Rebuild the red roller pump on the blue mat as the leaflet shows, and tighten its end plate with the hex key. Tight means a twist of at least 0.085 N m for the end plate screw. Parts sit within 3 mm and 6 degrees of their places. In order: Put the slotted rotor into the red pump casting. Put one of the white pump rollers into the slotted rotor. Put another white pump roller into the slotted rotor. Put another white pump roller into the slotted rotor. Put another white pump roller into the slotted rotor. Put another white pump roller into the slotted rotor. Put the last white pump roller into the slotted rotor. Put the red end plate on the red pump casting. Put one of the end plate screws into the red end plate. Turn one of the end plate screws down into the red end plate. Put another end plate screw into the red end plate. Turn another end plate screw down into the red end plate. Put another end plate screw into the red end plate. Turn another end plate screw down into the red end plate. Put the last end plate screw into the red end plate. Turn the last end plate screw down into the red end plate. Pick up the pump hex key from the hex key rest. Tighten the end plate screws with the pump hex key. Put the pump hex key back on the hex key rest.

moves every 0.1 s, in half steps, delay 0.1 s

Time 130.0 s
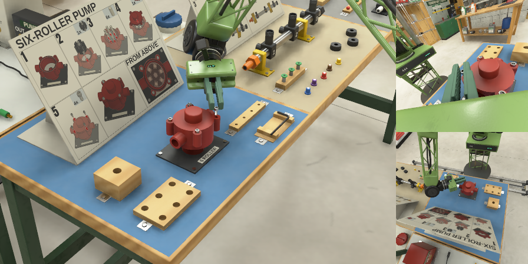C536 R510670504510518402400501490009e554567516

hold
hold
R500506500
R500514500
R500516500
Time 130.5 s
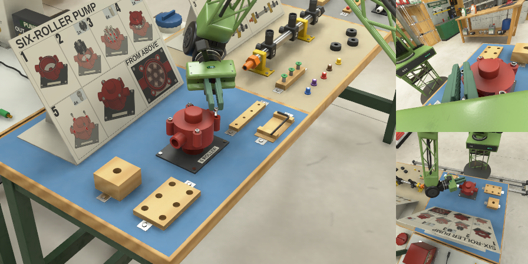C536 R511671504510518402400501490009e553567517

R502514500
hold
hold
R500504500502500500510
R500504500502500500506
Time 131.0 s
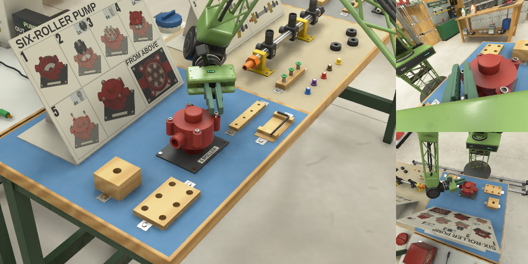C536 R511673504510517402400501490009e552569517

R500502500
hold
hold
hold
R500502502518500501500
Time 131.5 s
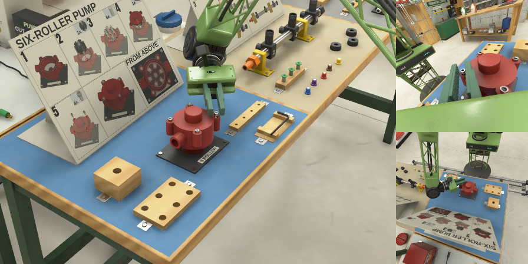C536 R511674504510518402400501490015e552569517

R499506504536500504500
R501504504548500506500
R499510508554500505500
R498510510558500506500
R498510510558500508500
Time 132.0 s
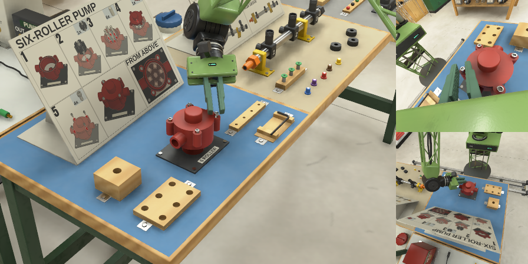C536 R511676505509553416400501491015e558556508

R498510512558500508500
R498508512558498506500
R498508512558500506500
R498510512558500506500
R500508512558500506500
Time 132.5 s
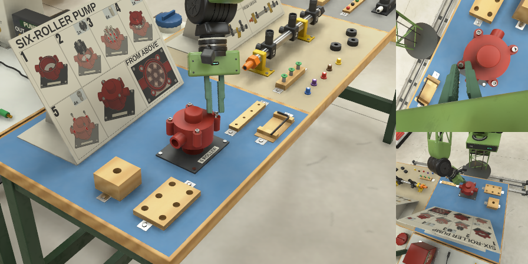C536 R510679508505589455400500491015e566538490

R500508512556498505500
R500506512552498505500
R498504510544500505500
R499504504526500504500
R500502500510500502500
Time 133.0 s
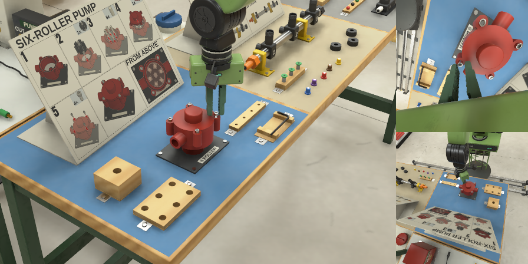C536 R510680511500600498400500490015e570527473

hold
R500500500
hold
R496500501
R490498496
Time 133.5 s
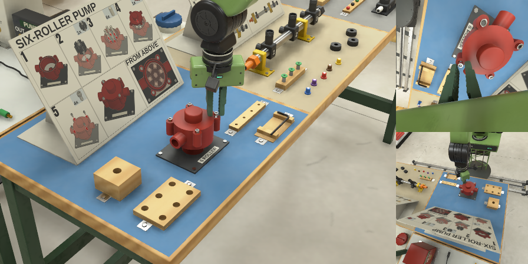C536 R510680512500600500400500490015e570527471

R495500481
R502500466
R509500473
R515500492
R511500518
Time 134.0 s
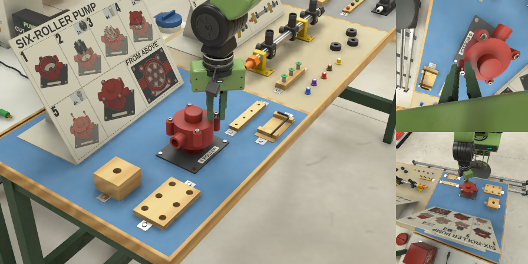C536 R510680507500600500401500490015e570526469

R500500535
R491502527
R485500506
R487500482
R499500467
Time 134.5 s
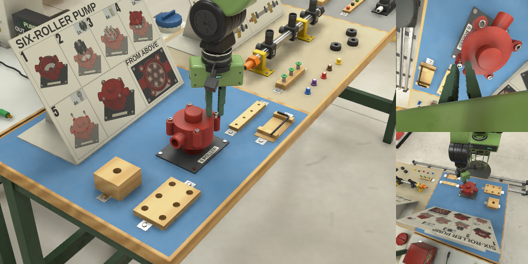C536 R509680511500600500400500490016e570527471

R509500473
R515500492500500500500
R511500518
R500500535
R489502527
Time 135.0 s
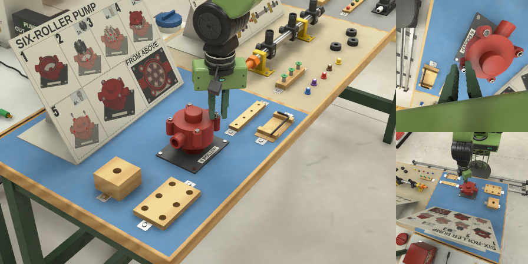C536 R511680509500600500401500490015e571526469

R485500506
R487500480
R500500465
R509500473
R515498492
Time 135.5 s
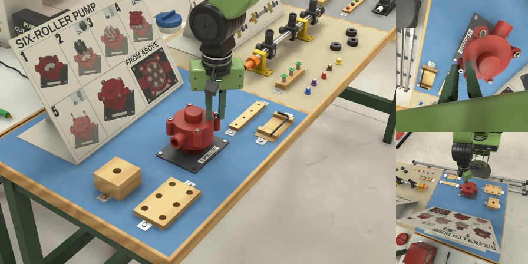C536 R510680507500600500401500490015e570526470

R511500520
R500500535
R489502527
R485500506
R487500480
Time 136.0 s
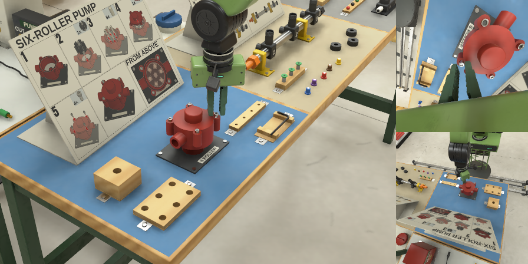C536 R510680512500600500401500490015e570527471

R500500465
R509500473
R515500494
R511498518
R501500533
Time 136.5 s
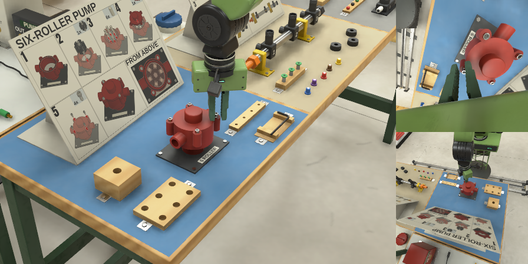C536 R511680507500600500401500490016e571526469

R489502527
R483500507
R489500480
R500500465
R509500473
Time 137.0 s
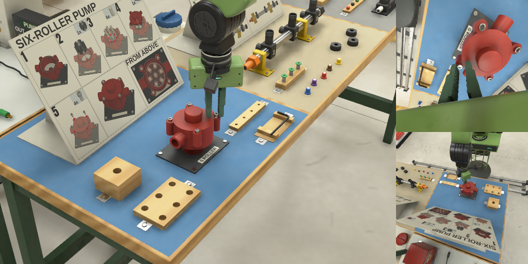C536 R509680509501600500401501490015e570527471

R515500492
R511500518
R500500535
R489500527
R483500505
